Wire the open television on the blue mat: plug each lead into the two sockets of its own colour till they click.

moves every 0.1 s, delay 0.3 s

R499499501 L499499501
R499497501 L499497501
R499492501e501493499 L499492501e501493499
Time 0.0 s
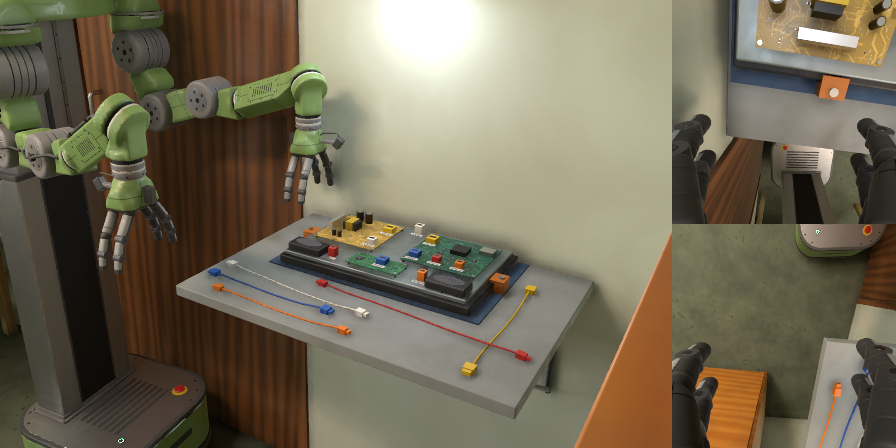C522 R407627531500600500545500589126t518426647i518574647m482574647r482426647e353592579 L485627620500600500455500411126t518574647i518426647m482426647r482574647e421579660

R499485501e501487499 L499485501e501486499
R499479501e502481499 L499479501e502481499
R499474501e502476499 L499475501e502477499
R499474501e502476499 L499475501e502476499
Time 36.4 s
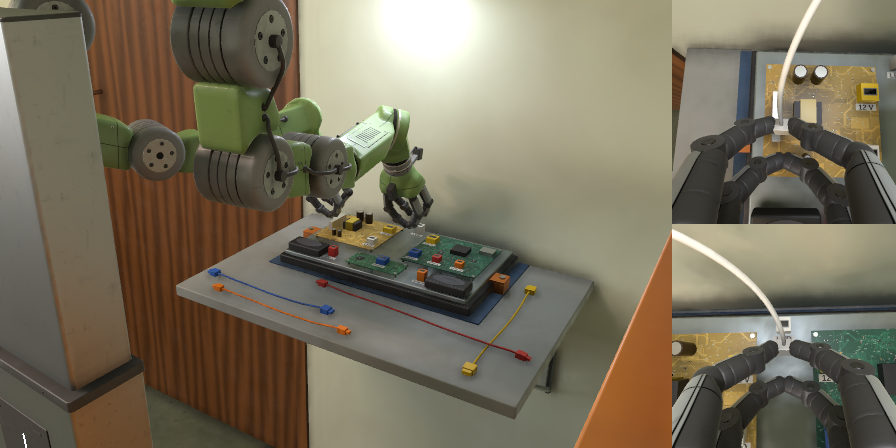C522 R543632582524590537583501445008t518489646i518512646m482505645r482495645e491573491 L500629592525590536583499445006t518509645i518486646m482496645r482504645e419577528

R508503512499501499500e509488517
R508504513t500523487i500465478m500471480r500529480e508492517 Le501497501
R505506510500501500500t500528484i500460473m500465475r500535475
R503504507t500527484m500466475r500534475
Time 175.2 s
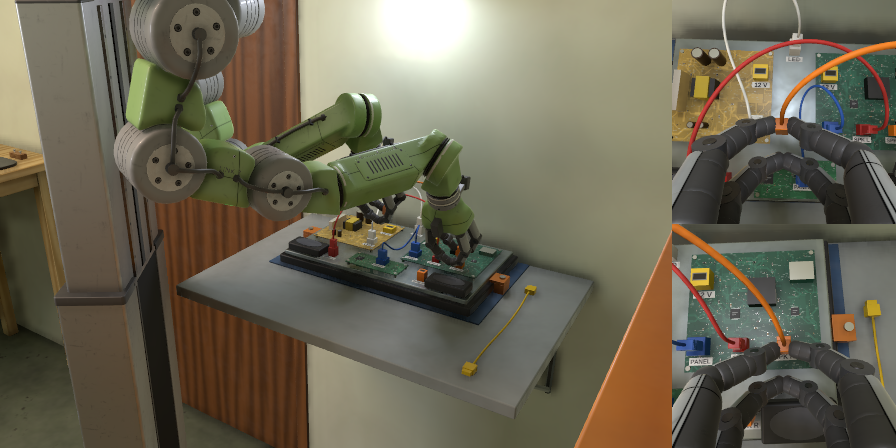C522 R560634539525589537583500444004t518491645i518511645m482503645r482495645e478575477 L526621564524590536584500445004t519508645i518487646m482496645r482504644e444595563

R501503498
R503502497
R501502499
R498502501
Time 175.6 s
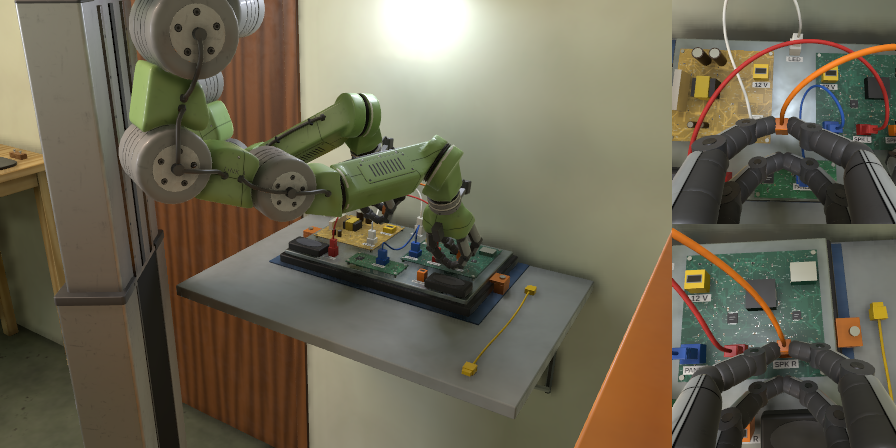C522 R561636540525589537582500443004t518491645i518511645m482503645r482495645e479576478 L526621564524590536584500445004t519508645i518487646m482496645r482504644e444595564

R495502502
R494502502
R496503500498500501500
R498503497496500503500
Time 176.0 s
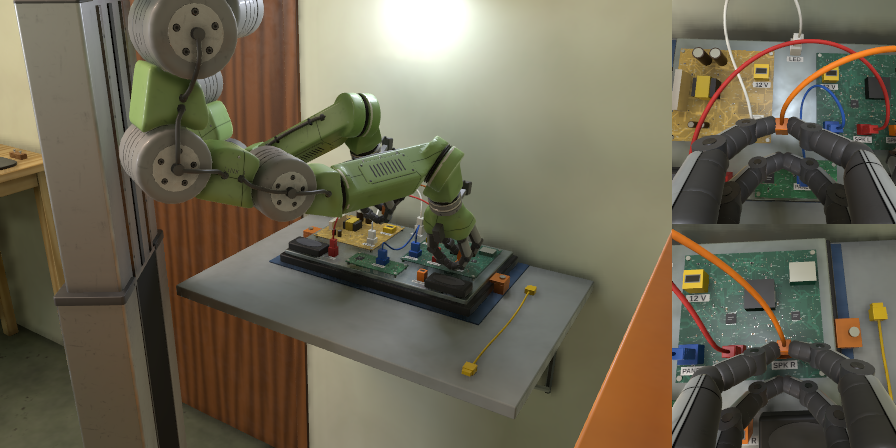C522 R561637540525589538583500444004t518491644i518511645m482503645r482495645e479576478 L526621564524590536584500445004t519508645i518487646m482496645r482504644e444595563

R498504496493500505500
R498504497492500506500t501537473i499448447
R498506497491500506500
R497507497492500505500
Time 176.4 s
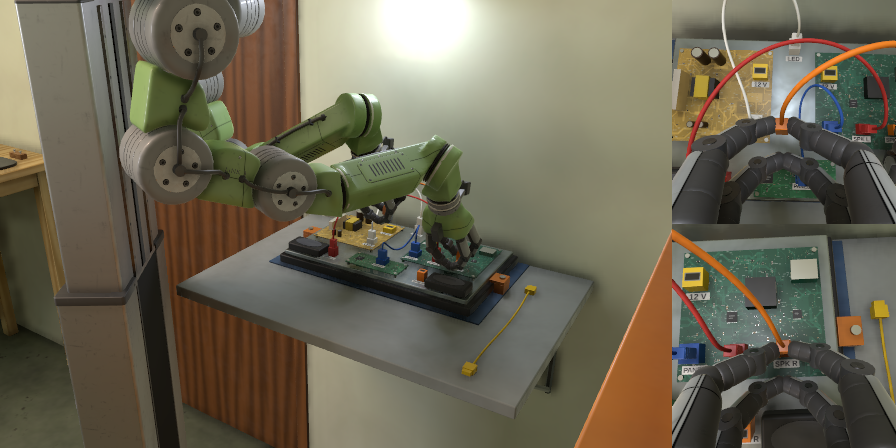C522 R561637540524590536582500443004t518490645i518510644m482503645r482495645e479575478 L526621563524590536584500445004t519508645i518487646m482496645r482504644e444595563

R497508497495500504500i499448448
R497510497 Li499554448
Li499554448
R496511498 Lt500462471i499554447
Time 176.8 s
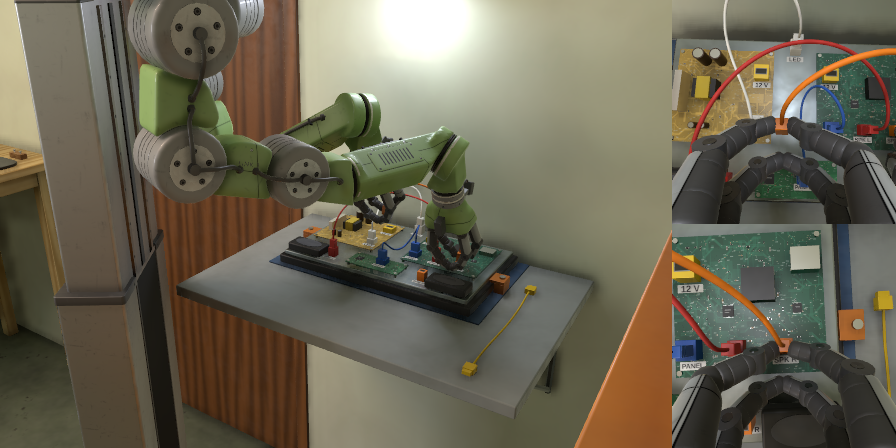C522 R561637540518595526582500443004t519490645i518510644m482503645r482495645e484572482 L526621564524590536584500445004t519508645i518487646m482496645r482504644e444595563

hold
R497512498
hold
Rt500539469i500449453
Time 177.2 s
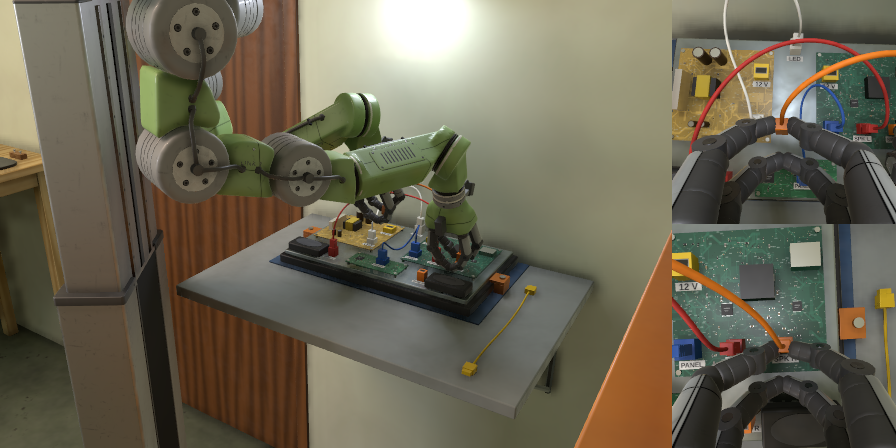C522 R560638540518595526582500443004t519490645i518510644m482503645r482495645e485572483 L525621563524590536584500445004t519508645i518487646m482496645r482504644e444595563

hold
hold
R498505499t500522488i500468482m500467478r500532479
R500500499t500499500i500498500m500499500r500501500
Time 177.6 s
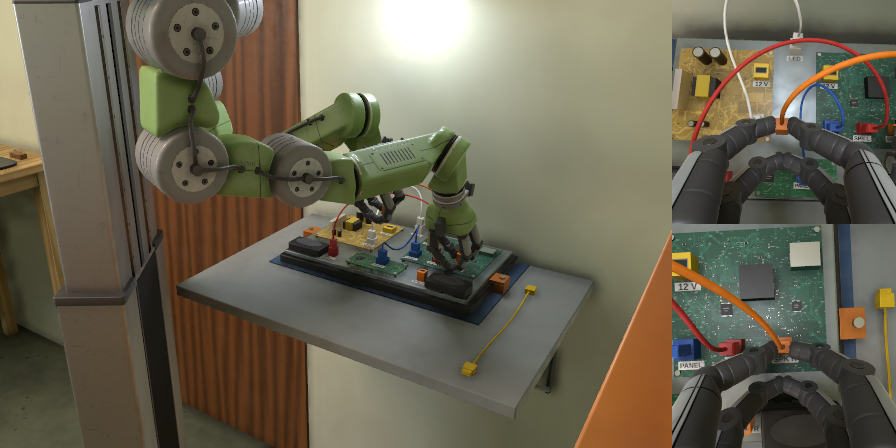C522 R560638540518595526582500443004t519490645i518510644m482503645r482495645e485572483 L525621563524590536584500445004t519508645i518487645m482496645r482504644e444595563

R500499500t500498500i500499500m500501500r500499500
R499498499t500499500i500500499m500501499 L500499499
R498489494t500499500i500501499m500501499r500499499 L499495497
R496478487t500499500i500501499m500501499r500499499 L500491494
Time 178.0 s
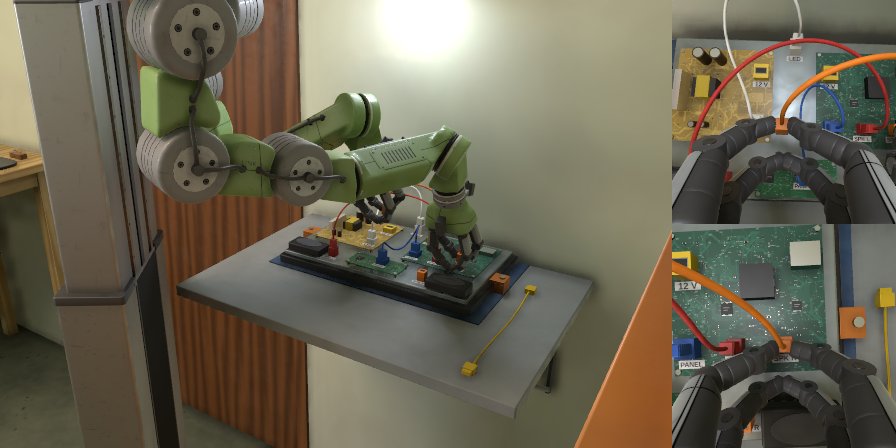C522 R561638540517595525582500443006t519489645i518511645m482504646r482494646e485572483 L526621563524590536584500445004t519508645i518487645m482496645r482504644e444595563

R495469476t499491500i500509501m500512500r500488500 L501488489
R494465466t499487501i500513502m500518501r500484501 L503486483
R495467458t500490501i500510502 L505488478
R496473454499500501500t500497501e489502483 L506491475e514489495
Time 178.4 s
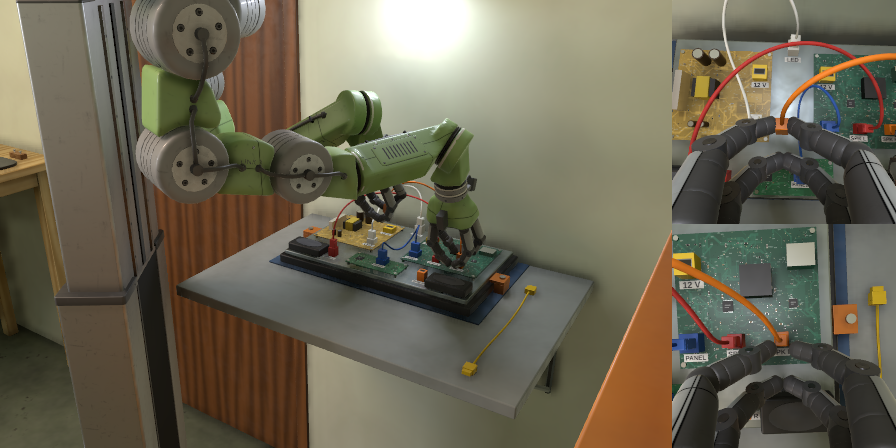C522 R560633537516596524582500443010t519487645i518513644m482507646r482491646e484570481 L526620563524590536584500445004t519508645i518487645m482496645r482504644e445595563

R497479452497500502500t500500501m500504500 L506494474
R497483450495500503500e498506488 L507497473500500499500
R497487449494499504500e501506490 L507500473
R498491448493499505500e503500491 L507503472
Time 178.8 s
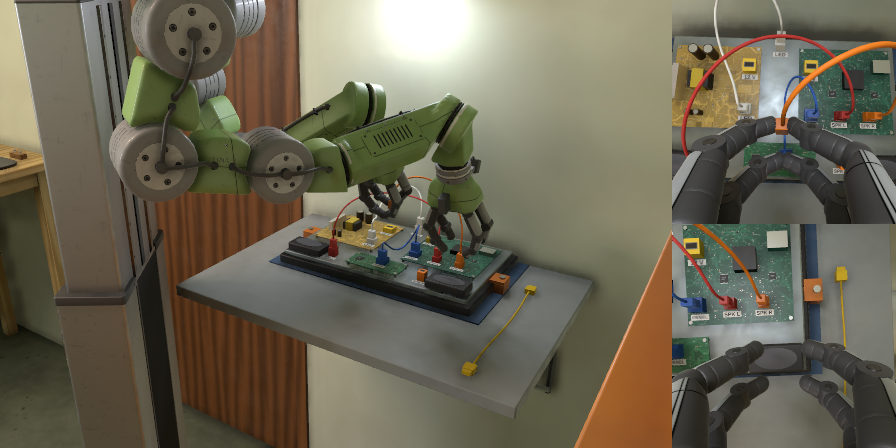C522 R558620521516596524582500443033t519475646i518524646m482523647r482476647e478568474 L528615554524590537584500445004t519508645i518487645m482496645r482504644e451591561

R498494448492500506500e506499492 L507506471
R498498448491500506500e507500492 L507510470i499554447
R498503448491500506500 L507515470i499554447
R498506449490500506500 L507519472i499554447
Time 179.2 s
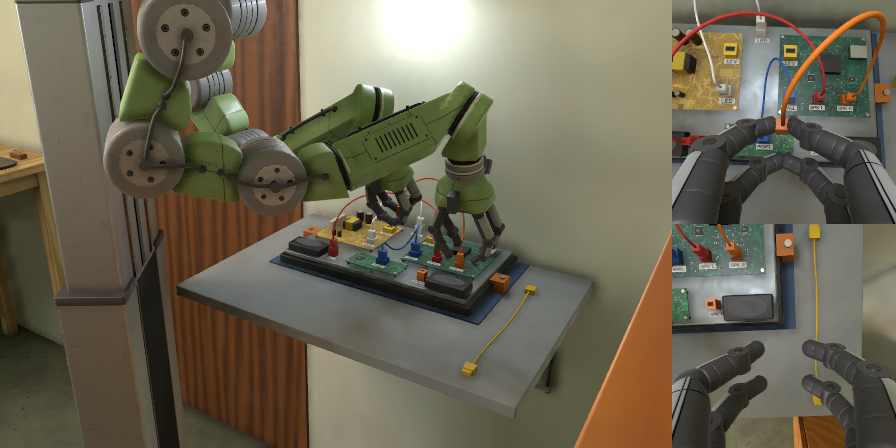C522 R557614499511598517583500444033t518475647i518524646m482525647r482476647e477570469 L532615542524590537584500445004t519508645i518487645m482496645r482504644e457588557

R498510456491500506500 L506524476500501500500i499554447
R499511466492500505500 L505526481i499554447
R499511478494500503500 L503523487i499554447
R499508488496500502500 L501517493i499554447
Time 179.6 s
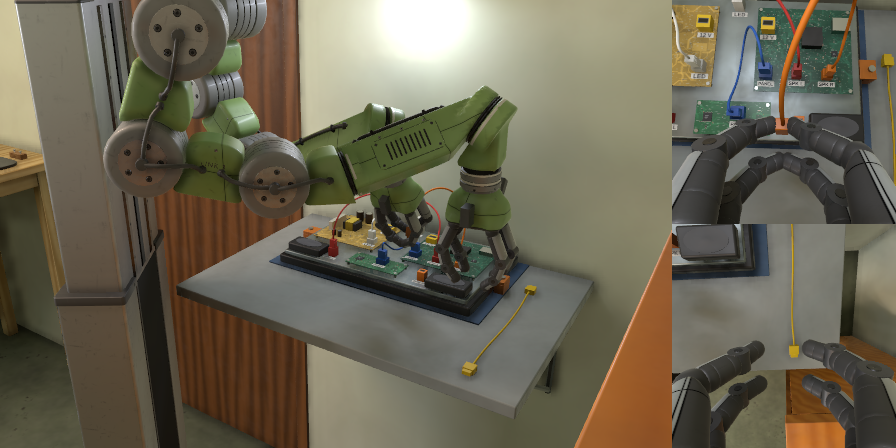C522 R556615476503600505583500444033t518475647i518524646m482525647r482476647e480569465 L535621530524590537584500446004t519508645i518487645m482496645r482504644e463589552

R498504495 L499509498i499554446
Li499554446
Li499554446
Li499554447
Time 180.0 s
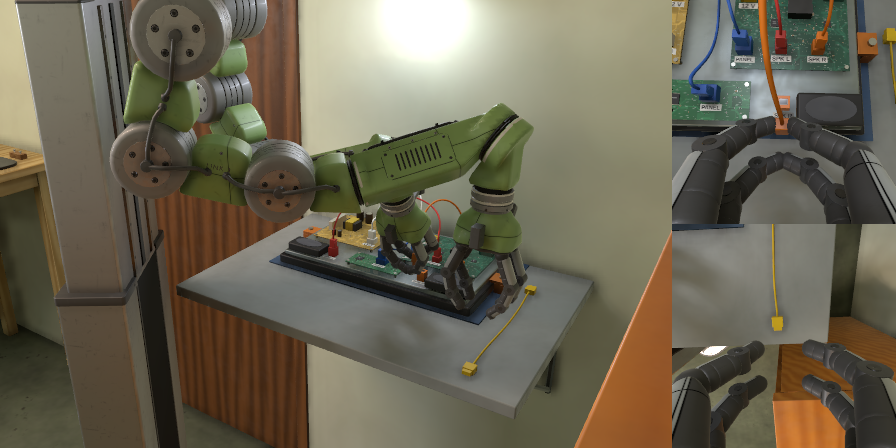C522 R556620465497600497583501444033t518475647i518524646m482525647r482476647e482570464 L537631523524590538584501445004t519508645i518487646m482496645r482504644e465592549

Li499554447
Li499554446
R500500501 Li499554446
Li499554446
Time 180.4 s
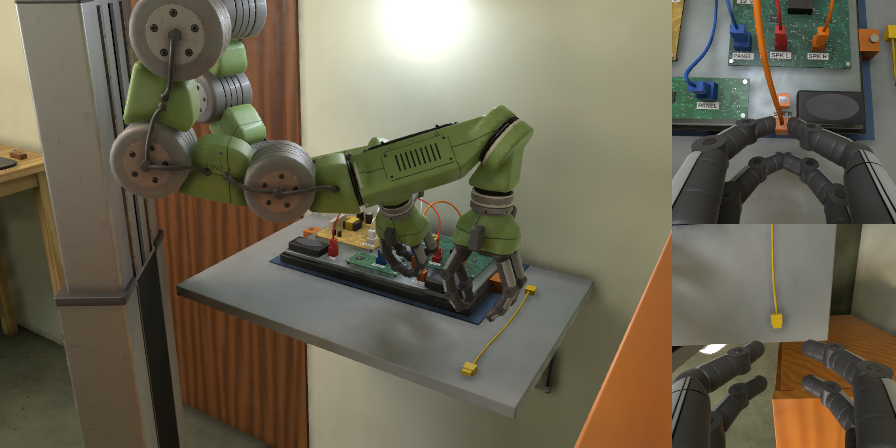C522 R556620465497600496583500444033t518475647i518524646m482525647r482476647e482570464 L537632523524590537583500445004t519508645i518488645m482496645r482504644e465592549

Li499554446
Li499554447
Li499554447
R499499501 Li499554447
L502501504501500499500i499554446
L507503512504500497500i499554446
L510505516506499495500i499554446
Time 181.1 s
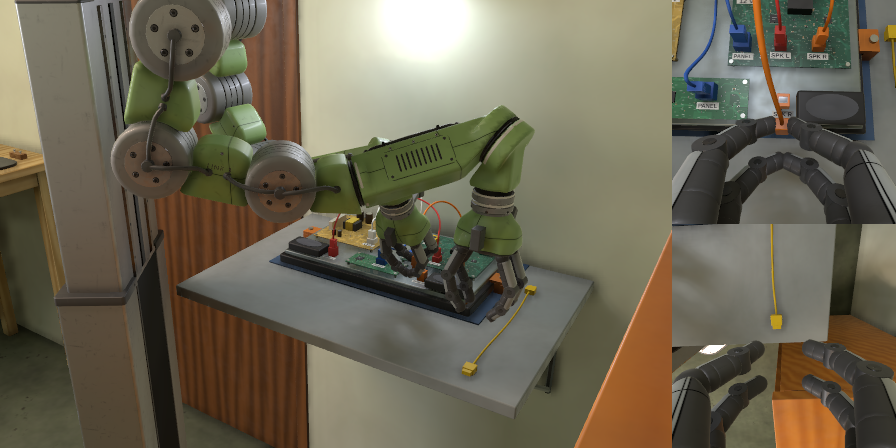C522 R556620465497600496583500444033t518475647i518524646m482525647r482476647e482570464 L537632523524590537583500445004t519508645i518488645m482496645r482504644e465592549

L509506514506499496500i499554446
L506506510504500497500i499554446
L503507507502500498500i499554446
L501507504501500499500i499554446
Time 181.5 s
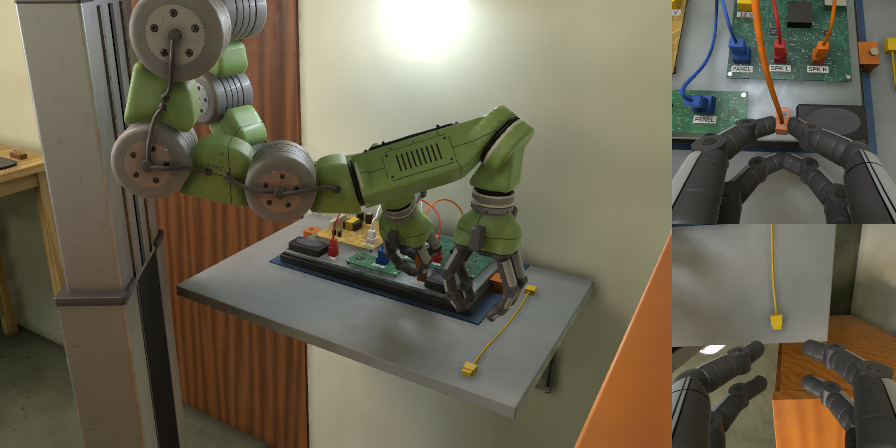C522 R556620465497600496583500444033t518475647i518524646m482525647r482476647e482570464 L540633527527587542584500445004t519508645i518488645m482496645r482504644e465593550

L499506502i499554446
L500505500i499554446
L502503499i499554446
Lt500463472i499554446r500452450
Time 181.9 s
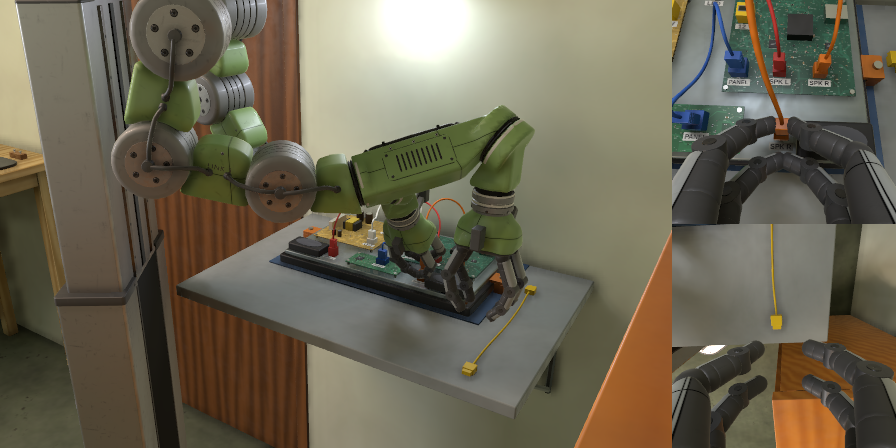C522 R556620465497600496583500444033t518475647i518524646m482525647r482476647e482570464 L542636530529584545584500446004t519508645i518488645m482496645r482504644e465595550

L500502501i499554446
L497502502i499554446
R500500500 L495503504i499554447
L495503503499500500500i499554447
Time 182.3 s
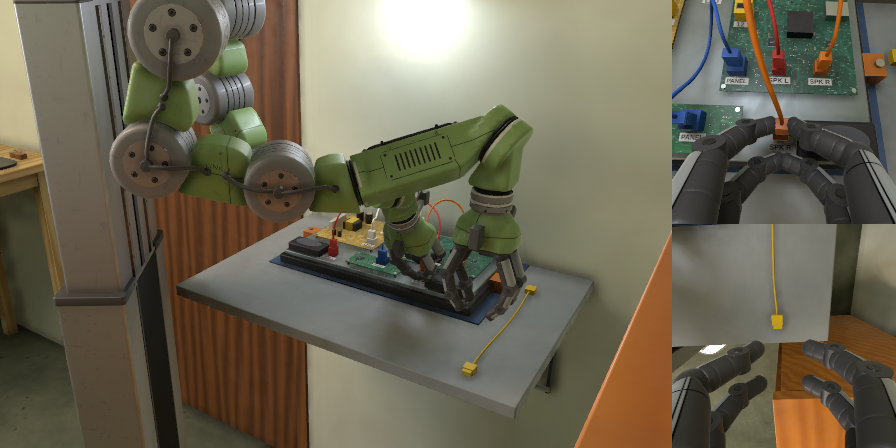C522 R556620465497600496583500444033t518475647i518524646m482525647r482476647e482570464 L542637530530584546584500446004t519508645i518487645m482495645r482504644e465595550

L497503500496500502500i499554447
L499503499492500505500i499554447
L498503499489500508500i499554447
L497503499487500509500i499554446
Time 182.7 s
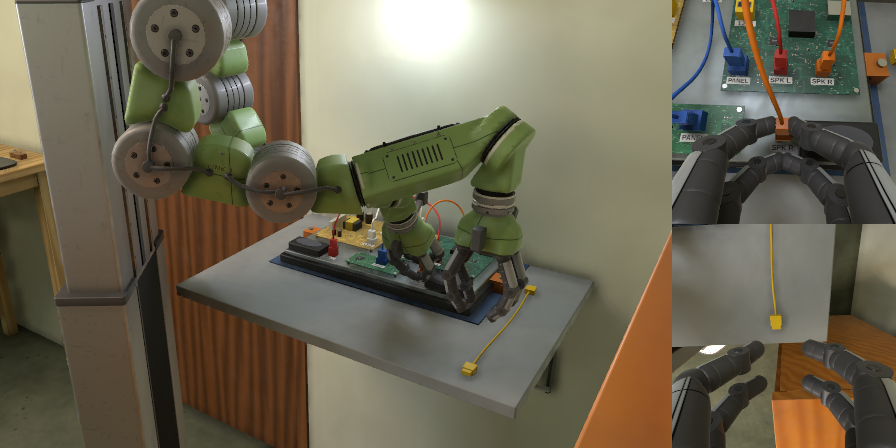C522 R556620465497600496583501444033t518475647i518524646m482525647r482476647e482570464 L542637531530584545584499445004t519508645i518488645m482495645r482504644e463595551

L497505499487500509500i499554447
L497507499490500507500i499554447
L496509500i499554447
L495512500t499461469i500553451
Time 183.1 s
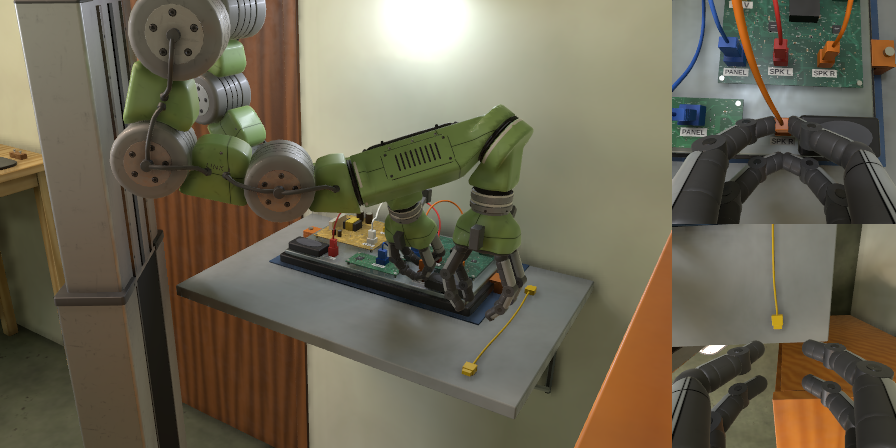C522 R556620465497600496583500444033t518475647i518524646m482525647r482476647e482570464 L542637530522592533584499446004t519508645i518488645m482495645r482504644e465594552

L495513500
L494514500
L495513501
L495513502
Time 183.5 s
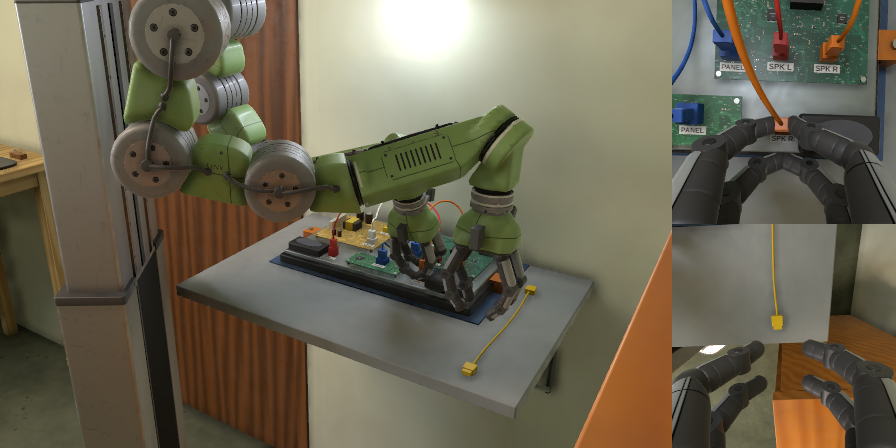C522 R556620465497600496583500444033t518475647i518524646m482525647r482476647e482570464 L542637530518595526584498446004t520508645i518487645m482495645r482504644e465593553

L495512503498500503500
hold
hold
L498504502t499468479i500545467m500542465r500459466
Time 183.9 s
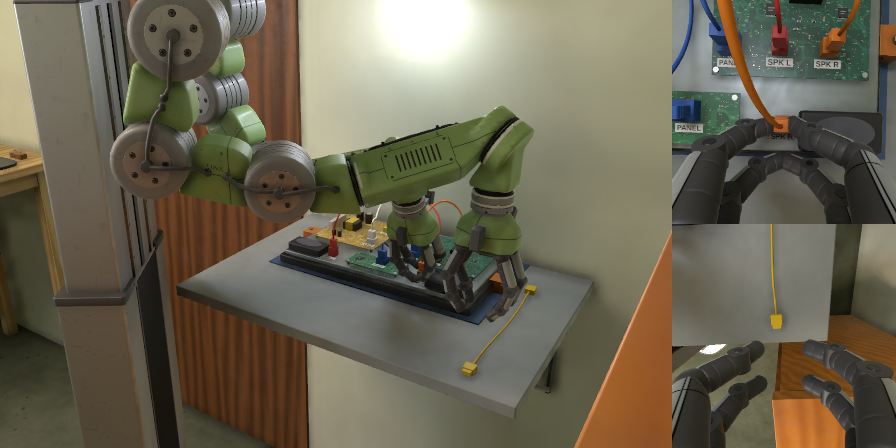C522 R556620465497600496583500444033t518475647i518524646m482525647r482476647e482570464 L541638530519595526584498445004t520508644i518487645m482495645r482504644e465594553

L501498501t500488494i500518492m500517491r500483491
L502497501t500501500i500500501m500500501r500500501
L500495500i500499500m500499500r500501500
R499501502498500501500 L497486496499501501500t500502499m500499499r500501499
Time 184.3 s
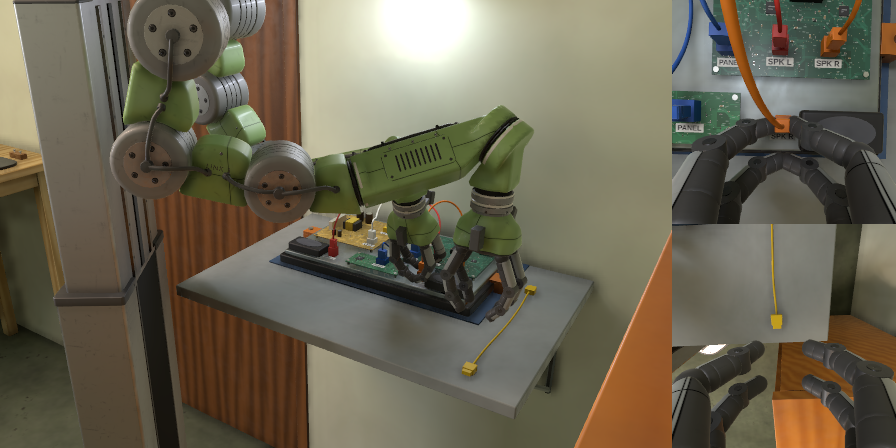C522 R556620465497600496583500444033t518475647i518524646m482525647r482476647e482570464 L541638530517595525584499445004t520508645i518488645m482495645r482504644e465594553

R499504503496499502500 L495475492499501502500t500502500i500500499m500499499r500501499
R499506503495499503500 L494463488498498503500t500506500i500496499m500494499r500506499
R499507503493500504500 L496454487496495503500t500513502i500489501m500485501r500515501
R499506505492500505500 L502448490494489504500t499511501m500484501r500516501
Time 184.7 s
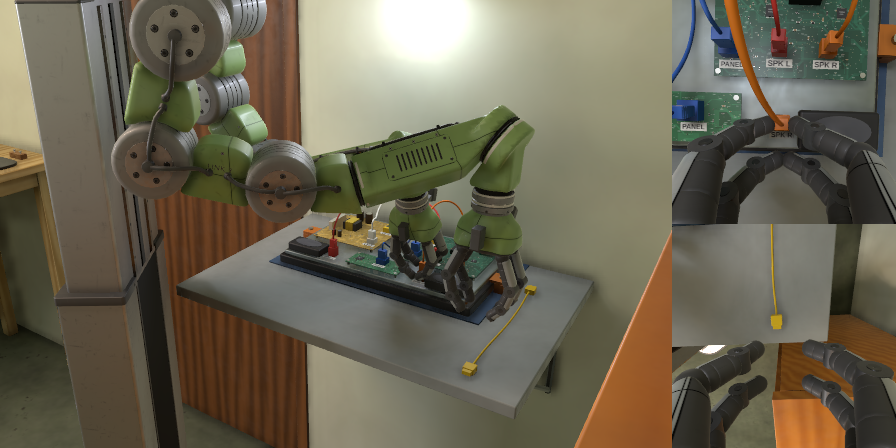C522 R556620465496600495583500444033t518475647i518524646m482525647r482476647e482570464 L541635529516596524584500445010t519511645i518485646m482493646r482507645e466592552

R499506506491500506500 L508448496492483505500t499508501i500494501r500512502
R500507506490500506500 L516453504492479504500r500506501
R500508506489500507500 L522462511492477503500
R500508506489500507500 L528473517493475501500
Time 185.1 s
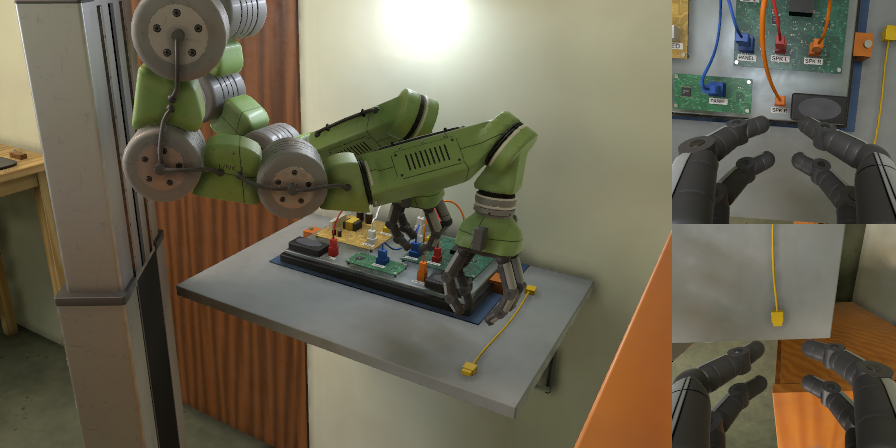C522 R556623466490598485583500444033t518475647i518524646m482525647r482476647e486569467 L540617524510598520588501452028t519522646i518477646m482481646r482518646e472581549

R500507506490500507500 L532484521494474501500r500501500
R500508505490499506500 L536492525495474500500e529480507
R500509505490499506500 L539498527496475499500e531486508
R500510505490500506500 L541504528497475498500e533490509
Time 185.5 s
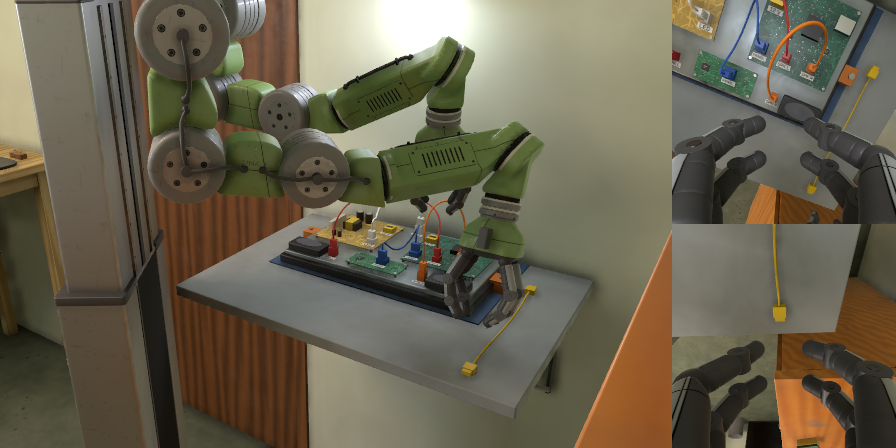C522 R556626468480593470583500444033t518475647i518524646m482525647r482476647e493567471 L550601527500600510599501484033t518525646i518476646m482476646r482524647e482563549

R499511504491500506500 L541508528497475498500e531492510
R500510504493500504500 L537508526497478498500
R499510502495500503500 L531508522498482498500
R498507501497500502500 L523507516499486498500
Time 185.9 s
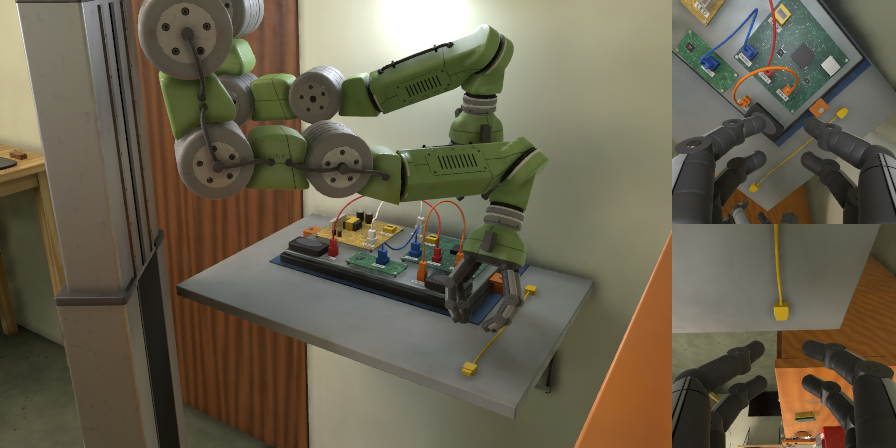C522 R556630470471585457583500445033t518475647i518524646m482525647r482476647e501565476 L567600538497600503597502522033t518525646i518476646m482476646r482525647e495556552

R498505500498500501500 L515505511499490498500
R498502500 L507502505
L501501501500499498500
R499499500500500500500
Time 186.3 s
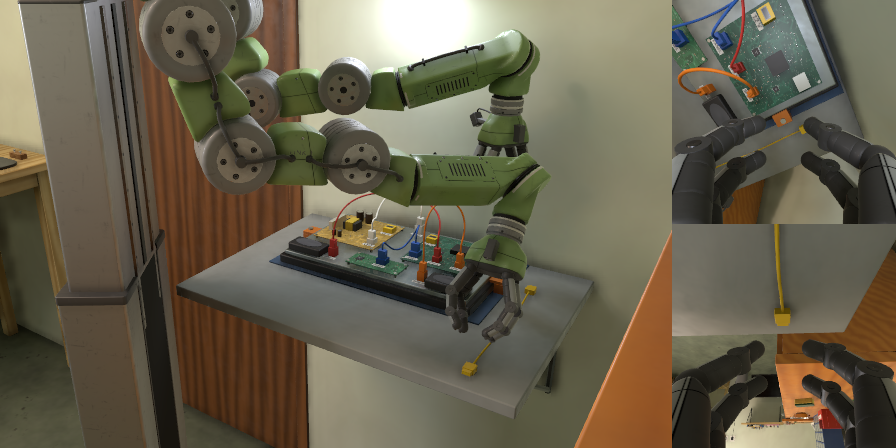C522 R557635471466579450583500445033t518475647i518524646m482525647r482476647e506566480 L581603548498600498587503549033t518525646i518476646m482476646r482525647e506553556

R499499500 L498500499
hold
hold
hold
